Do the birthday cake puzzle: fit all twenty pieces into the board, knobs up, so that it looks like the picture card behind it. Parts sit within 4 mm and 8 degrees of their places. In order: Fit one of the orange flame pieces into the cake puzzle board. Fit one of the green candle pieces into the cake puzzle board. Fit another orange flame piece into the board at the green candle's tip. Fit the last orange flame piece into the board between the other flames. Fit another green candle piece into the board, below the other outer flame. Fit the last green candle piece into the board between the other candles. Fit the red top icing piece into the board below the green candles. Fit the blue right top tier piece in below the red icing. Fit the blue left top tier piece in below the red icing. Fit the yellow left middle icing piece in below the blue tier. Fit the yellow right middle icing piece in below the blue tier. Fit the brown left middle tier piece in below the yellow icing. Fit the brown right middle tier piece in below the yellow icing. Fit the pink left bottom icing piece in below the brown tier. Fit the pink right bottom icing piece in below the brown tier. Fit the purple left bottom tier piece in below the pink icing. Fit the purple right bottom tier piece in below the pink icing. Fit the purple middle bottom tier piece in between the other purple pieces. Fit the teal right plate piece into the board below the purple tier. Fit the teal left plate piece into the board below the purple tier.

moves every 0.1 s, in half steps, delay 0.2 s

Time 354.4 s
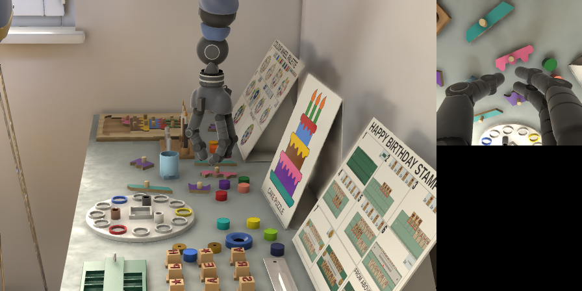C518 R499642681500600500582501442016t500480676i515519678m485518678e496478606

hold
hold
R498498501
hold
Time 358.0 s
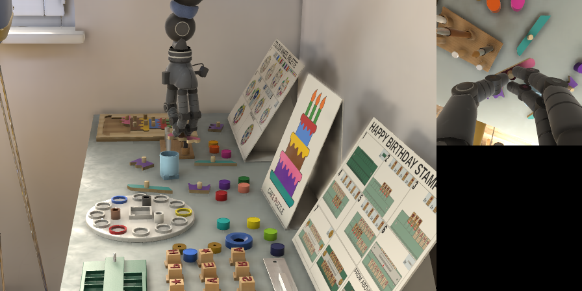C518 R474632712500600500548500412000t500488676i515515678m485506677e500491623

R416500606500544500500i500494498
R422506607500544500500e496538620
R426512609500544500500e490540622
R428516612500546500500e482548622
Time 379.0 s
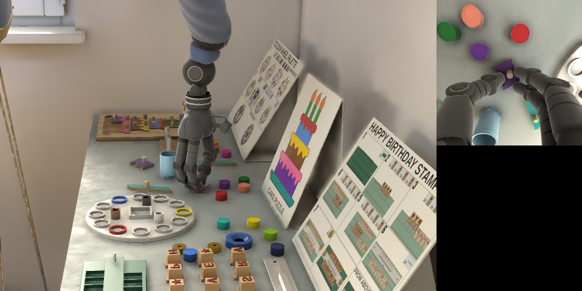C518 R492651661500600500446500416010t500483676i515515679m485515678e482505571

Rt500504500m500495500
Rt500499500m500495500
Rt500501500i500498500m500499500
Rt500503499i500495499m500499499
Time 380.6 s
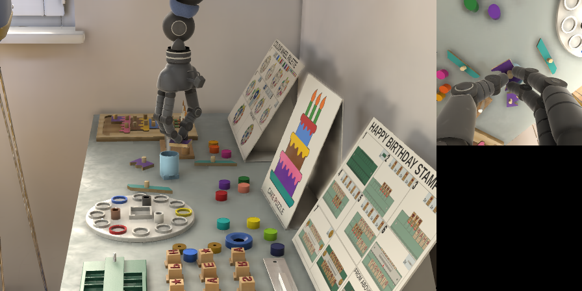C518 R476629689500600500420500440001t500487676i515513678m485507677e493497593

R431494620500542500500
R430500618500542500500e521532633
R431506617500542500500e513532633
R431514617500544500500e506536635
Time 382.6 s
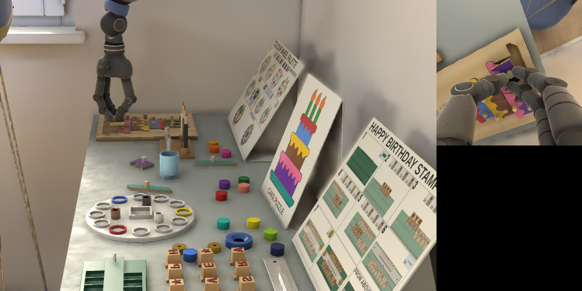C518 R427642772500600501409500541001t500487676i515513678m485507677e488517693

R496516498503504501500
R497516499
R498514501
R504510499
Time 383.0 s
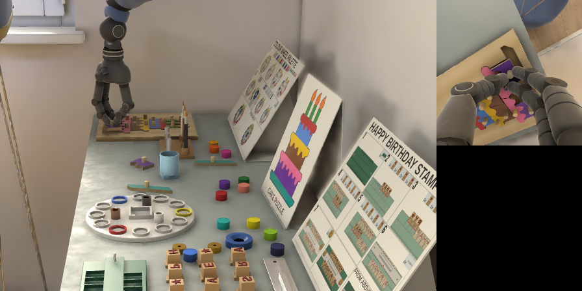C518 R426647772498600503412497547001t500487676i515513678m485507677e488523689

R510504501t500503500i500494498m500499500
R509502499
R503502501
hold
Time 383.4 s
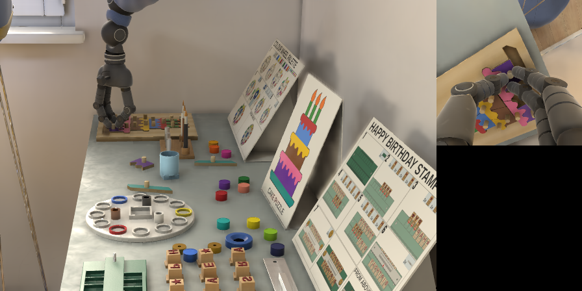C518 R427648772498600503411497546000t500487677i515513678m485507677e488523688

R498500501t500502499
Rm500501500
Rt500501499i500495498
Ri500496498
Rt500501500i500499500m500499500
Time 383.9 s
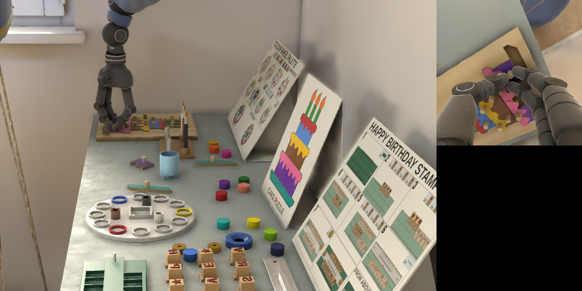C518 R428649772498600503411497546000t500487677i515514678m485507677e488524688

Rt500499500i500501500m500501500
Rt500498500i500502500m500502500
Rt500496500i500503500m500504500
Rt500496500i500504500m500505500
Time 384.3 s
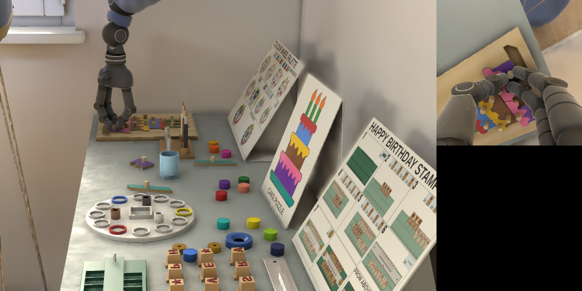C518 R428649772498600503411497546002t500486677i515515679m485507677e488524688

Rt500495500i500504500m500509501
Ri500501500
hold
hold
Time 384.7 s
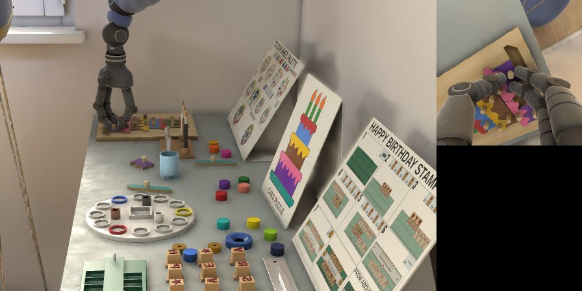C518 R428649772498600503411497546013t500481677i515519679m485514678e488524688

Rm500501500
Rm500501500
R498496501
R498488501
R499476498500502500500
R507464486499508498500
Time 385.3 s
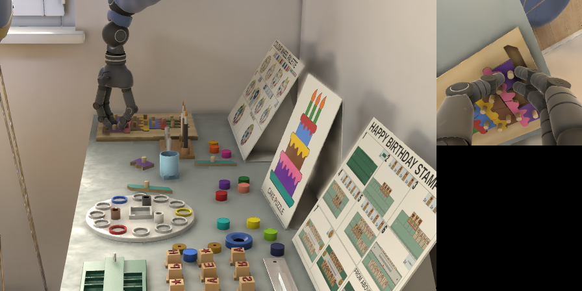C518 R428648772498600503411497546016t500480677i515519679m485518678e488523688

R516458466497516499500
R531462434497530499500i500500499e528472434
R546474407499540498500e534470406
R556482389498548497500e536442402
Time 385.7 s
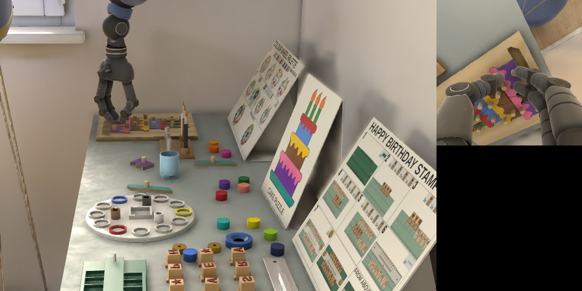C518 R430641767499600503416497554016t500480677i515519679m485518678e492518681

R555488387497550499500e530450396
R554490390497550499500e524472384
R552498391498550501500e516494369
R555502391498550501500e510496366
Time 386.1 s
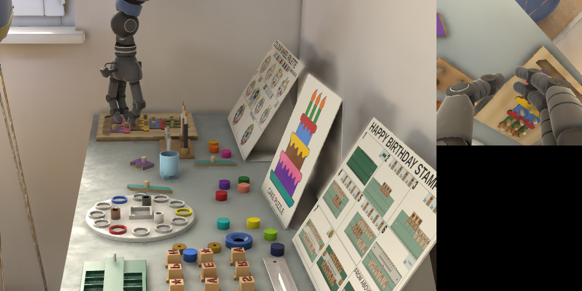C518 R442638744501600502439499579016t500480677i515518678m485518678e498510659

R555506391498550501500e503498364
R554508393498550501500
R552512394497548499500
R540518416497538499500
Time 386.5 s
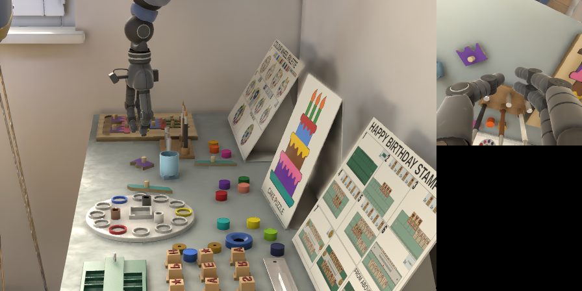C518 R454639721500600501471499596016t500480677i515518678m485518678e499509630

R528518441498528501500
R513512472498514501500
hold
R499498503
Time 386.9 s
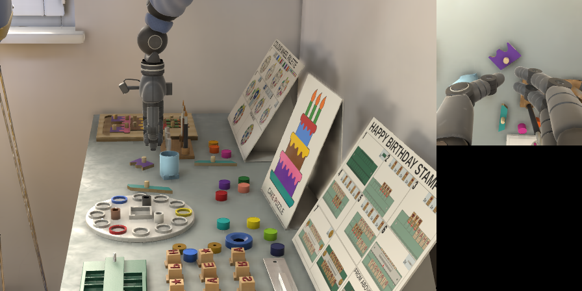C518 R462642705500600501496499600016t500480677i515518678m485518678e497511614

hold
hold
R497498499
R488502501e501498502
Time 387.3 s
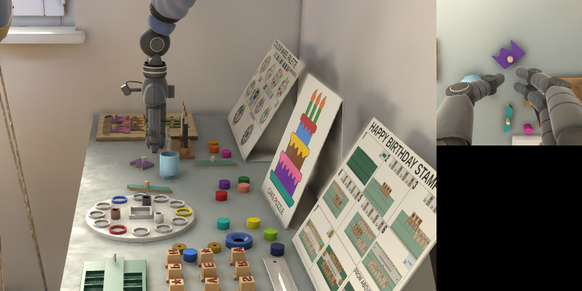C518 R462643705500600500496500600016t500480677i515518678m485518678e497511614

R471512500
R467522500
R476528499
R488528501
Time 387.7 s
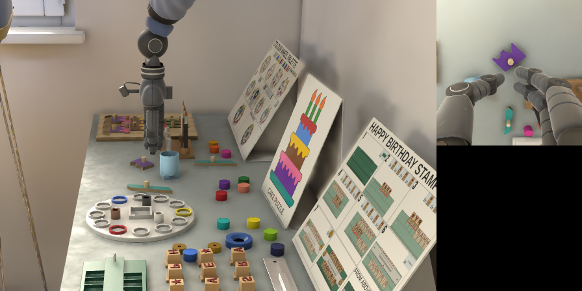C518 R459645704500600500496500600016t500480677i515518678m485518678e497513615

R496524501
R498514501
R498506501
hold
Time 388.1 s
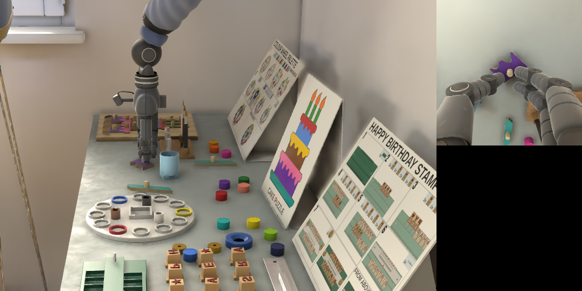C518 R457650704500600500496500600016t500480677i515518678m485518678e497517616

hold
Rt500504500i500497500m500496500
Rt500505500i500496500m500495500
Rt500505500m500495500
Rt500505500i500496500m500495500
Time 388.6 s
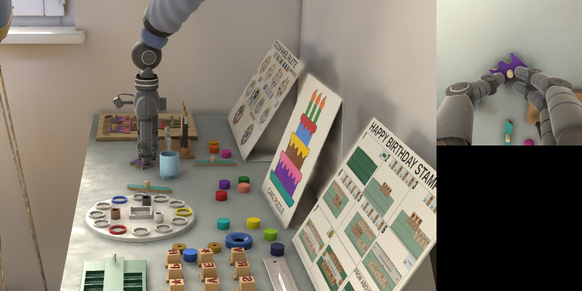C518 R457651704500600500496500600012t500482677i515517678m485517678e496518616

Rt500505500i500496500m500495500
Rt500501500i500501500m500495500
Rt500501500i500499500m500499500
Rt500504498i500496499m500499499
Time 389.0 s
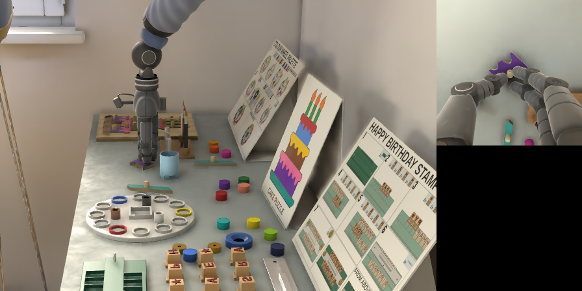C518 R457651704500600500496500600004t500487677i515514678m485511678e496518616

Rt500505498m500499499
R497488502t500505498i500495498m500498499
R497474502
R496454508500496500500
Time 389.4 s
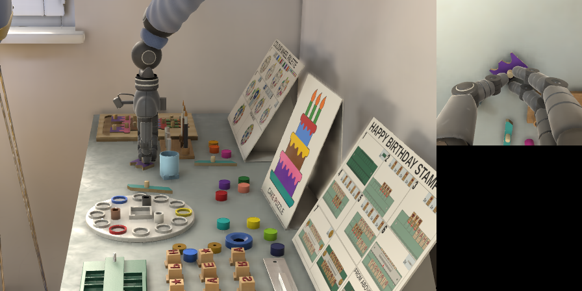C518 R457651704500600500496500600001t500488677i515514678m485509677e496518616

R491440518500486500500e508456516
R480444549500462500500e515454555
R470458578500438500500
R461474593498424501500
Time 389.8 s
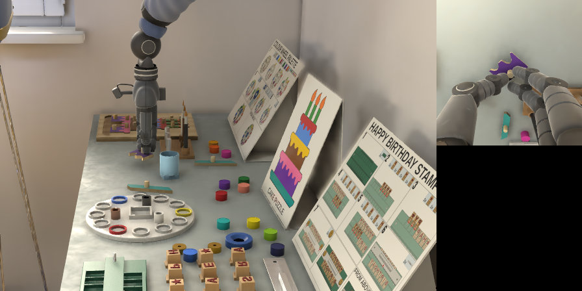C518 R456643706500600500492500600001t500488676i515514678m485508677e498512617

R461484593498420501500
R461490590500422500500e501486610
R463490592500422500500
R461490593500422500500
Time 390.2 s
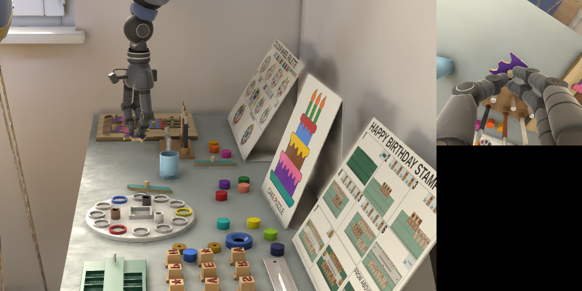C518 R449637725499600500439500580001t500488676i515514678m485508677e500506645

R461494590500424500500
R461498593502422499500e481492606
R463500592502424499500e477490604
R461500593501424502500e474488601
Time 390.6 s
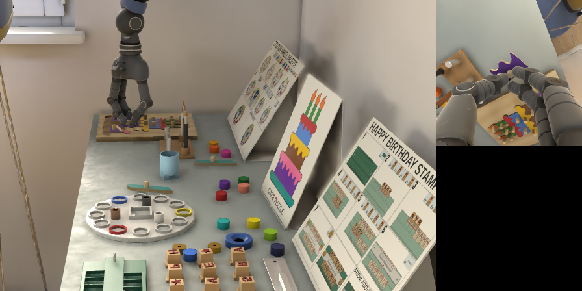C518 R441636744500600499406500535001t500488676i515514678m485508677e497504669

R461502593501422502500e470486599
R461504593501422502500
R461508593502422499500
R461510593502422499500
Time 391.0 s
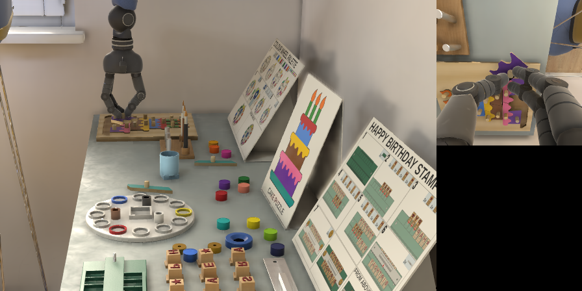C518 R433636763500600499402500480001t500488676i515514678m485508677e491501691

R461512590502424499500e464526572
R470516570500440500500e469542551
R477522549501458502500e477532537
R490514525502478499500e487510520
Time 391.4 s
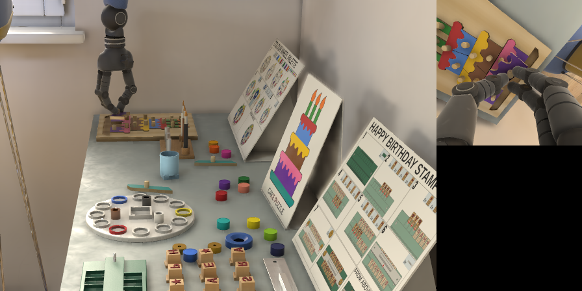C518 R425639782500600500427500432001t500488676i515514678m485508677e483505707

R496504508502492499500e498502504
hold
hold
hold
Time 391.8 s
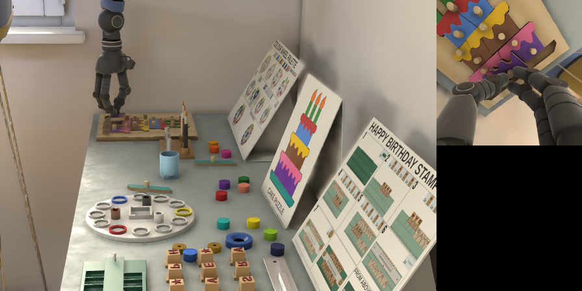C518 R424642787500600500437500422001t500488676i515514678m485508677e481506711

hold
R494508499500498500500e501518494
R492516498498494501500e498538494
R494520499e501544487
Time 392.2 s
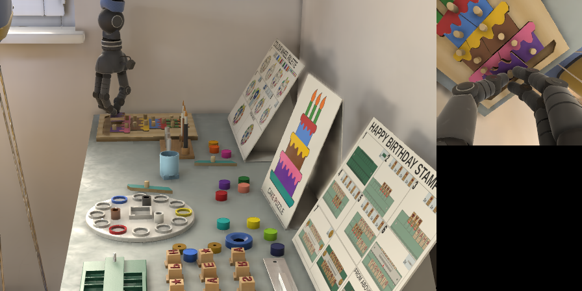C518 R424642787500600500437500422001t500488676i515514678m485508677e481506711

R497518499e501540487
R499518498e501530490
R497514499
R501508502
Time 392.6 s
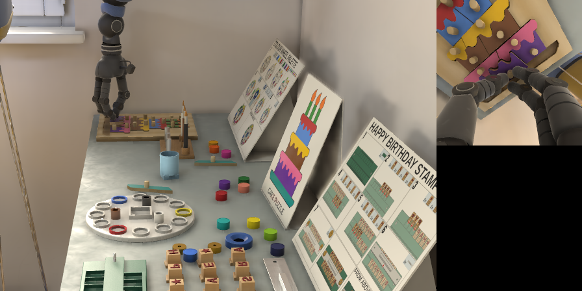C518 R423646787499600499439499421001t500488676i515514678m485508677e481513709

R503504501
R503502501
R500502500
hold
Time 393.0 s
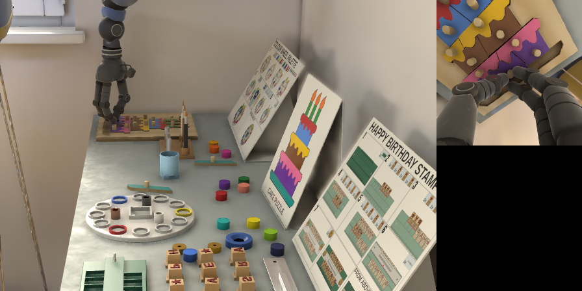C518 R424648787499600499439499421001t500488676i515514678m485508677e480516708

hold
hold
Rt500502499i500497499
Rt500499500i500499500
Rt500498500i500502500m500502500
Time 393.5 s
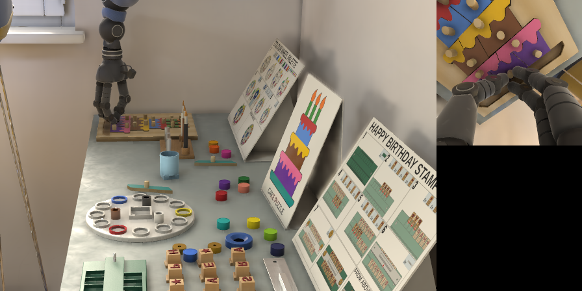C518 R424649787499600499439499421001t500488676i515515678m485508677e480516708

Rt500497500i500503500m500503500
Rt500497500i500504500m500505500
Rt500495500i500505500m500508501
Ri500502500m500507501
